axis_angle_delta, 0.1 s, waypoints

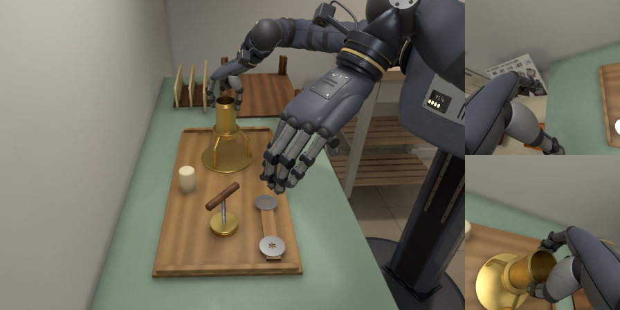R 478 -404 197, 1 1 -100, 60 -80 0, 51, tips 15 14 125, 24 79 126, 6 80 125, -10 44 56, -22 42 51. L 609 57 340, 0 0 -100, -100 0 0, 96, tips 15 12 123, 21 -106 124, 4 -106 125, -13 -107 122, -28 -104 102. Base. Camera 881 333 622, -41 -71 -58, -86 51 -1

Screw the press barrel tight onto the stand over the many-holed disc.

right position: -0.1 0.2 0.0; rotation: -0.01 0.03 -1.00 18.1; gripper: 3.6; thumb: 0.1 2.0 -0.3; index: -0.1 -1.1 -0.1; middle: 0.0 -1.2 -0.2; ring: 0.0 -0.1 0.0; little: 0.0 0.0 0.0
left position: -0.1 0.0 0.0
base: 0.0 0.0 0.0
